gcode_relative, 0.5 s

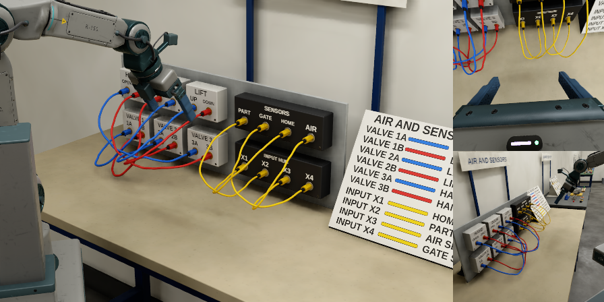R 247 -362 305, 31 -41 -86, -80 -61 1, 110. Base. Camera -1398 -140 847, 91 -19 -36, -21 -98 -1

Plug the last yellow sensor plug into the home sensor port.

G91 G1 X0.0 Y3.5 Z0.6 A0.0 B0.0 C0.0 S110.0
